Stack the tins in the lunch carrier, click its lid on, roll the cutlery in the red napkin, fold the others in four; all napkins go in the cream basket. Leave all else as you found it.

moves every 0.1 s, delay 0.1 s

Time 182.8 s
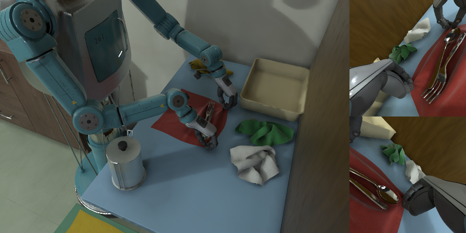C544 R526693412504600498591495459000t516543621i521557623m504559623e431646400 L551693465500600499425500566000t516456622i521444624m505447622e488639538

Rt499495502i500501501m500501501 Lt502488495
Rm500501501 Lt502484493i499513495m500502500
R499504500t499492503i500504502m500503502 L500503501t502483493
Rt499494502i500503501m500502501 Lt503482492i499514494m500503499
Rt500499501i501500500m500501500
R499504499t501505499i500496499m500497499 Li499515494
Rt500503499m500498499
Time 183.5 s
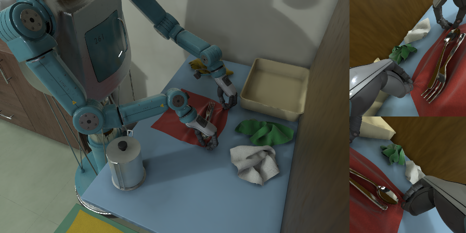C544 R526693412504600498591495459003t516541622i521557624m504560624e431646400 L550693465500600499425500566000t515456622i520444624m505447623e488639538

R500503499t501509497i499493498m500496499 L501504501
Rt502515494i499489496m500494498 Lt503482492
Rt502518492i499488495m500494498 Lm500503499
Rt502518492i499487494m500495498
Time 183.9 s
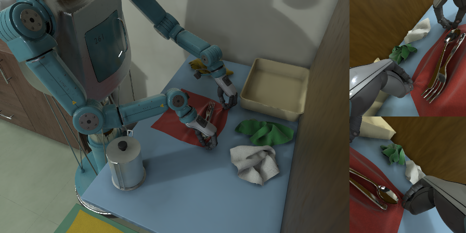C544 R526693412504600498591495459000t516543622i521555624m504556623e431646400 L551693465500600499425500566000t515456622i520444624m505447623e488639538

L500503501
Rt503518492i500486494
Li500516494
Rm500496499
R500504500 Lm500503499
Lt503482492m500504499
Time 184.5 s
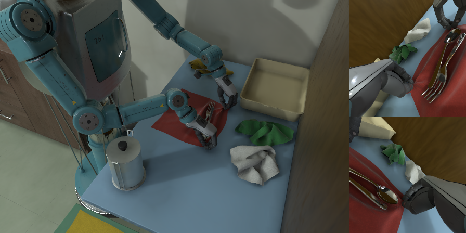C544 R526693412504600498591495459000t515544622i521555624m504554623e431646400 L551693465500600499425500566000t514454622i522446625m504448623e488639538

Rt503518492
Ri499486494
Lt504481491i498515493
Rm501496498
Lm500504498
Lt503486493i497511495
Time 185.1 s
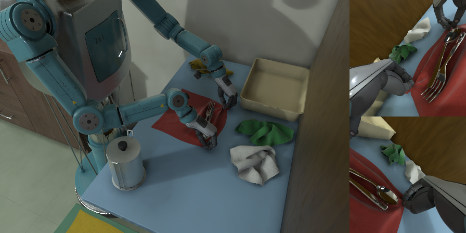C544 R526693412504600498591495459000t515545622i523554624m504554623e431646400 L551693465500600500425500566000t515450620i523450623m504448623e488639538

hold
hold
hold
hold
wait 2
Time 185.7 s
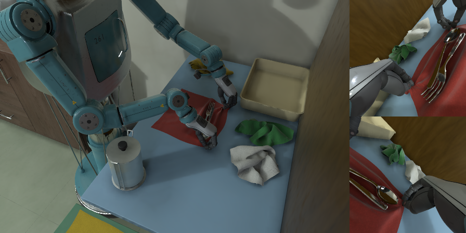C544 R526693412504600498591495459000t515545622i523554624m505555623e431646400 L551693465500600500425500566000t513449620i521449624m503448623e488639538

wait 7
R499502500 L500501500
R499501500 L500500500
R499498500501500502500 L500498501500499500500
hold
L500499500
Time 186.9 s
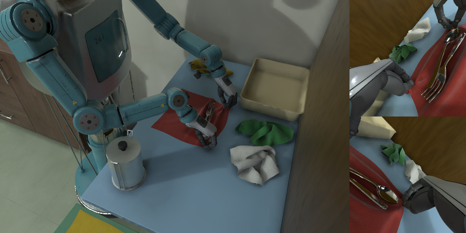C544 R525693412503600499591497459000t515545622i523554624m505554623e432646400 L550693465500600500424500565000t513449620i521449624m503448623e488639538

hold
R500500500 L500500500
hold
R500499500 L500498500
R500497500500500501500 L499497500
R499495500501500501500 L499495501501499501500
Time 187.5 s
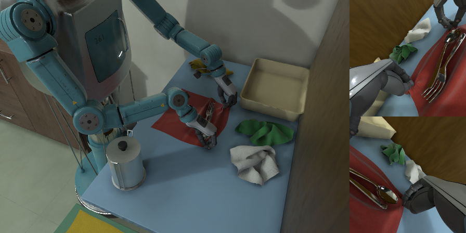C544 R525692412502600499591498459000t515545622i523554624m505554623e432646400 L550692465500600500424500565000t513449620i521449624m503448623e488639539

R499494501501500501500 L499495501
R499495500501500502500 L500494500501499501500
R500494500 L499495501501499501500
R500494500500500502500 L499494500
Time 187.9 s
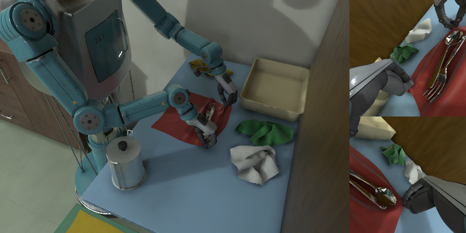C544 R525690412500600500591500459000t515545622i523554624m505554623e432645400 L550690466498600501423498564000t513449620i521449624m503448623e489638539

R499495500 L499495501501499500500
R499496500501500501500 L499496501t505489495i499510495
R499498500 L499498500t503497498i500505498m500501500
L499499500500500501500t502505501i501499501m500498502
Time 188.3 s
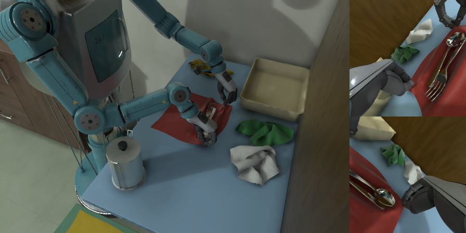C544 R524688413498600501591502459000t515545622i523554624m505555623e433645399 L549688466498600502423497563000t513449620i521449624m503448623e489638539

Lt501510502i502497502m500496502
Li501497502
hold
L500500500500499499500i500499500
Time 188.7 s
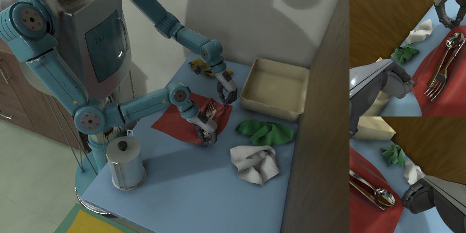C544 R524688413498600501591502459000t515545622i523554624m505555623e433645399 L549688466497600502423497563000t513458622i523445626m503444625e489638539

L500501501499498498500t501505502i500497500m500497501
L500501502498498498500t501509502i499494500m500495501
L500501503498498498500t501515502i499487500m500489500
L500501503498498497500t500507501i499495500m500496500
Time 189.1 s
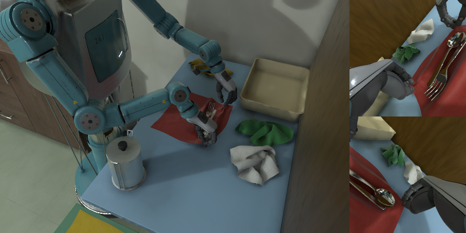C544 R524688413498600501591502459000t515545622i523554624m505555623e433645399 L549688467500600500421500561012t514466624i522439626m503439626e487639540

L499501503498498497500t500508501i500493500m500493500
L499500502499498498500t500510500i500491500m501491500
L500500501t501512500i499488499m501488499
hold
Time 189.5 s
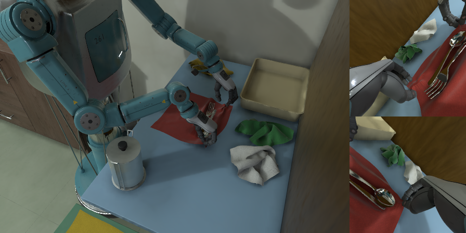C544 R524688413498600501591502459000t515545622i523554624m505555623e433645399 L549688468503600498419504559030t514476624i522430626m504430626e486640542

hold
Li500499500
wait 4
L500501500
L500503500
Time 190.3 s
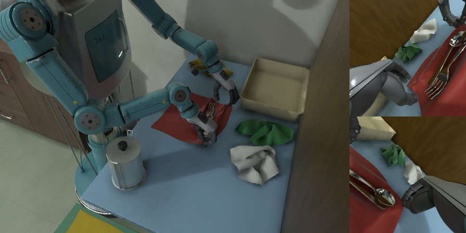C544 R524688413498600501591502459000t515545622i523554624m505555623e433645399 L549688468503600498419504559044t515483624i521424625m504424625e486640542

L500505500
L499506500
L499507500
L500507500499500500500
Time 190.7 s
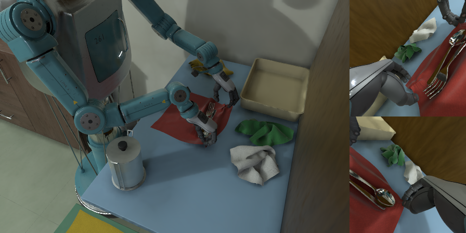C544 R524688413498600501591502459000t515545622i523554624m505555623e433645399 L549690468503600498419504559044t515483624i521424625m504424625e485640541

L500505500
L500503500
L500502500
hold
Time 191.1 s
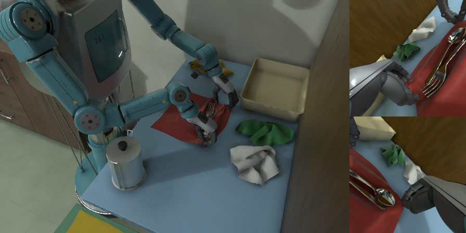C544 R524688413498600501591502459000t515545622i523554624m505555623e433645399 L549692467503600497419504559044t515483624i521424625m504424625e484641541

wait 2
L500501500
L500502500
L500503500
hold
Lt500498500i500501500
Lt501491499i500506499m500503499
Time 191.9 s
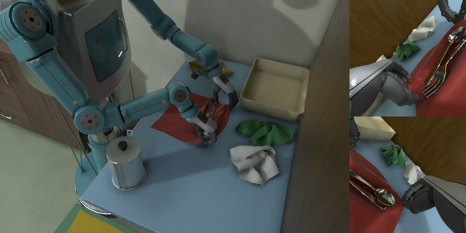C544 R524688413498600501591502459000t515545622i523554624m505555623e433645399 L549692467503600497419504559044t515483624i521424625m504424625e484641541

Lt501483497i500511498m500505499
L500503500t502478496i500513498m500507499
Lt501483496i500510498m500506499
L500502500t501489497i500508498m500507499
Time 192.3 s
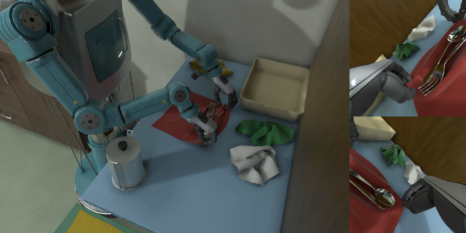C544 R524688413498600501591502459000t515545622i523554624m505555623e433645399 L549693467503600497419504559018t516465621i521436623m504430624e484641541

Lt500498500i500503500m500505500
L500502500t499504502i500499501m500502501
L500503500t499507503i500497502
L500504501t499506503
Lt499506502i500497501m500500501
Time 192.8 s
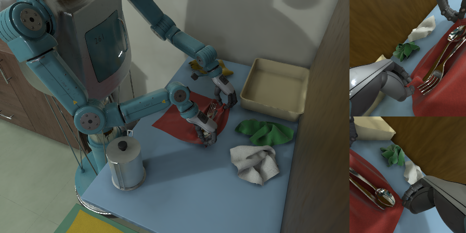C544 R524688413498600501591502459000t515545622i523554624m505555623e433645399 L549693467504600497419505559010t516462621i521439624m504435624e484641541

L499505501t499506502i500498501
L499505501t499507502i500498501m500500501
Lt499509502i500496501m500497501
L499504502t499512503i500493501m500495501
Lt499513503i500492501m500494501
Lt499513503
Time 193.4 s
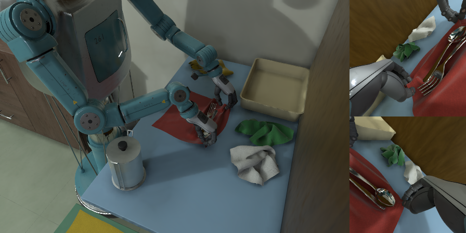C544 R524688413498600501591502459000t515545622i523554624m505555623e433645399 L550693467504600497419505559020t516467623i521432625m504431625e484641541

Lt499514502
L498504502t499515502
Lt499515502
Lt500510502i500502500m500502500
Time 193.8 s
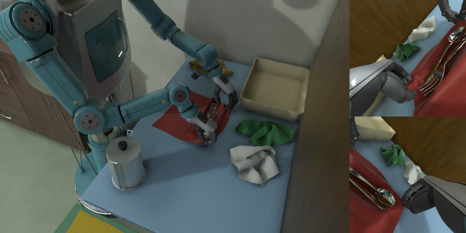C544 R524688413498600501591502459000t515545622i523554624m505555623e433645399 L549693467503600497419505559030t515474624i521430625m504430625e484641541

L499504501t500498500
Lt501489498i500506499m500503499
L499504501t502482496i500509498m500504499
L500503501t503476493i500514496m500507498
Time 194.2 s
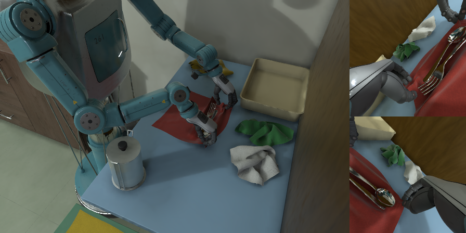C544 R524688413498600501591502459000t515545622i523554624m505555623e433645400 L549693467503600497419504559020t515469623i521435625m504433625e484641541

Lt502481494m500507498
Lt501487495i500509497m500506498
L500501500t500493498m500504499
L500502500t500497499i499504499m500502500
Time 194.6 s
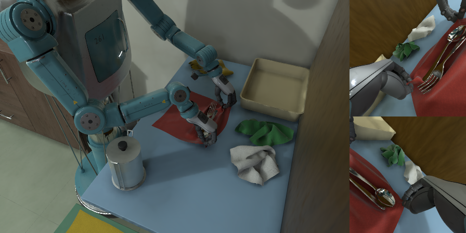C544 R524688413498600501591502459000t515545622i523554624m505555623e433645399 L549693467503600497419504559000t517455620i521442623m504440623e484641541

L500503500t500501501i499502500m500500501
Lt500503502i500501501m500499502
Lt500505503i500499501m500498502
Lt500505502m500498501
L499504501t499506502i500497501
Lt499509503i500497502m500499502
Lt499505502i500497501m500499501
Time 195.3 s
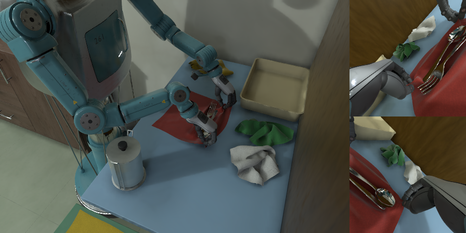C544 R524688413498600501591502459000t515545622i523554624m505555623e433645399 L549693467504600497419505559004t516459622i521441624m504440624e484641541

L499504501t500499500i500501500m500501500
L499504501t500494498i500504498m500502499
Lt501489496i500508497m500504498
Lt502483493i500511496m500506498
Lt502484493i499511496
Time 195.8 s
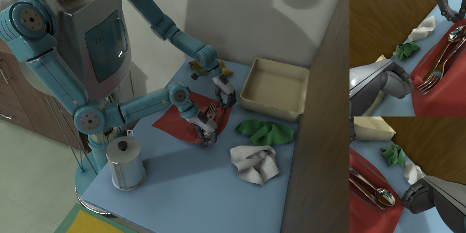C544 R524688413498600501591502459000t515545622i523554624m505555623e433645399 L549693467503600497419505559000t516456621i521443623m504443623e484641541

hold
Lt502484493i499512496m500503499
hold
Li500513495m500504498
Lt503483492
Li499513495
hold
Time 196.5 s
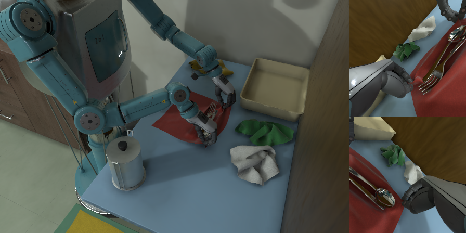C544 R524688413498600501591502459000t515545622i523554624m505555623e433645400 L549693467504600497419505559000t515455621i521443624m504445623e484641541

hold
L499502501
L499501501501500501500
L500498501502499502500
L500494501502499502500
L500491500502499502500
R500499500 L500491500502499502500
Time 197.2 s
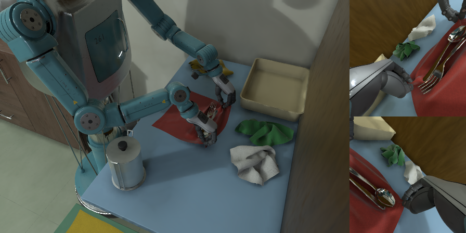C544 R524688413498600501591502459000t515545622i523554624m505555623e433645399 L549692468501600499419502558000t515455621i521443624m504445623e485641541

R500498500500500501500 L500491500502498502500m501504499
R500498500 L500491501502498503500
R499496501501499503500 L499491501503498504500
R498494501502498504500 L498492501503498505500t503482492i499514495m500504498
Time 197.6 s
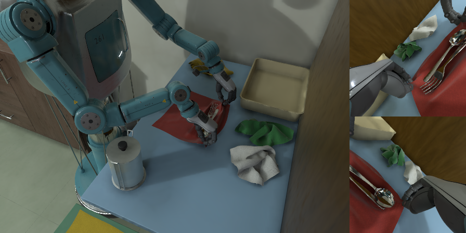C544 R524687413498600501591503459000t515545622i523554624m505555623e433645399 L549688468498600502417497556000t515456622i521443624m505445623e487640540

R498493501502498505500 L497492501503497505500
R497493501502498506500e508493492 L498492502503497505500
R497492501503498506500e509492490 L498492502503498505500m500505498
R497493500502498505500m500495498e507493491 L498494502503498505500
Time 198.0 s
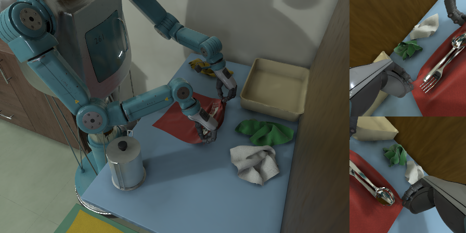C544 R523684413489599504592511462000t515545622i523554624m505555623e437642397 L548684469490599506416488553000t515456622i521444625m504445624e490638537

R498495501502499504500e505495495 L498495501503498504500t503481492
R499497501501500503500 L499497501i499514494
R499499500t503518492 L499499500501499501500i499515494
L500499500t503481491m500506498
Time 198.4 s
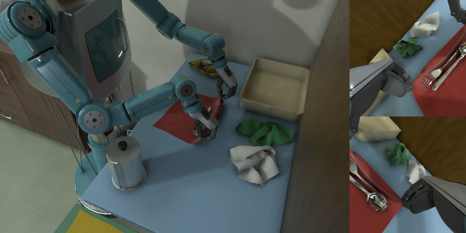C544 R522682414484599506592517464000t515545622i523554624m504555624e438640396 L547682469485598509415483550000t515455622i522443625m504445624e491637536

hold
Ri497486494
Lt502480491m501506497
Li497516494
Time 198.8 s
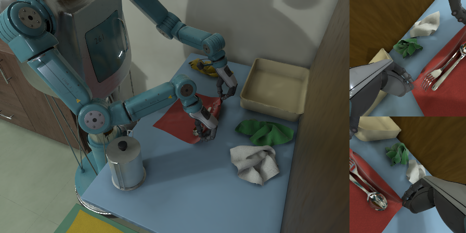C544 R522682414484599506592517464000t515546622i523554624m504555624e438640396 L547682469485598510415482550000t516455622i523444625m504446624e491637536

Ri498485494
Rt504518491m500494498 Li497516493
Li498517493
Rt504519491i499484493
